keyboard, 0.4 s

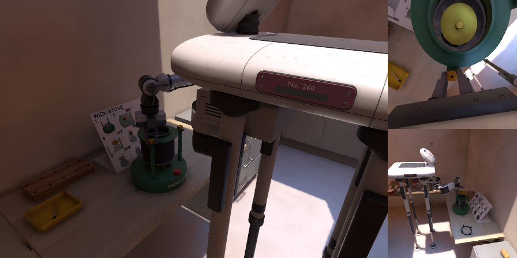R -150 484 881, 0 100 0, 97 0 26, 23. Base. Camera 725, 1 44 90, 100 -3 0

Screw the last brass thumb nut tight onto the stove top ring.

> e8 z15
